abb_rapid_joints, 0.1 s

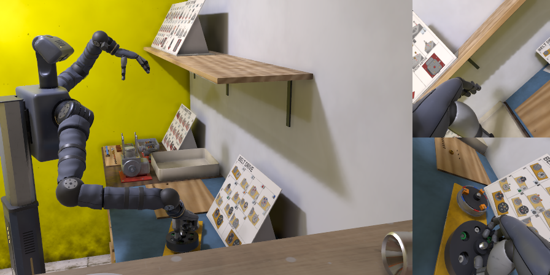R joints -38 47 39 91 90 -62 -63, 311 -558 850, 2 0 -100, 89 46 2, 23, tips 16 21 107, 17 73 108, 6 44 69, -10 41 61, -21 40 56. L joints 110 36 -60 113 80 -92 48, 470 71 1373, 25 -6 -97, -85 46 -24, 96, tips 15 12 123, 21 -106 124, 4 -106 125, -13 -107 122, -28 -104 102. Torso joints 769. Camera -461 -1789 1609, 56 79 -26, 81 -58 -1
T_ROB_R: MoveAbsJ [-37.9,46.9,38.7,90.8,90.2,-61.8,-62.8], vmax, fine, tool0;
T_ROB_R: g_MoveTo 22.9;
T_ROB_R: Set_thumb [16.2,20.6,106.7];
T_ROB_R: Set_index [17.4,73.1,107.8];
T_ROB_R: Set_middle [6.4,44.0,69.0];
T_ROB_R: Set_ring [-9.6,40.8,61.4];
T_ROB_R: Set_little [-21.5,39.6,55.6];
T_ROB_L: MoveAbsJ [110.2,36.5,-59.8,112.7,80.1,-91.9,47.9], vmax, fine, tool0;
T_ROB_L: g_MoveTo 96.0;
T_ROB_L: Set_thumb [15.1,12.0,123.1];
T_ROB_L: Set_index [21.1,-105.7,124.2];
T_ROB_L: Set_middle [4.0,-106.3,125.3];
T_ROB_L: Set_ring [-12.5,-106.8,121.6];
T_ROB_L: Set_little [-28.2,-104.4,102.2];
Set_torso [769.2];

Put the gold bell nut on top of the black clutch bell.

T_ROB_R: MoveAbsJ [-38.7,47.4,39.4,91.5,90.6,-61.9,-62.1], vmax, fine, tool0;
T_ROB_R: Set_thumb [16.4,20.9,106.7];
T_ROB_R: Set_index [16.7,72.6,107.9];
T_ROB_R: Set_middle [6.4,43.8,73.0];
T_ROB_R: Set_ring [-9.7,41.1,63.0];
T_ROB_R: Set_little [-20.9,39.2,57.4];
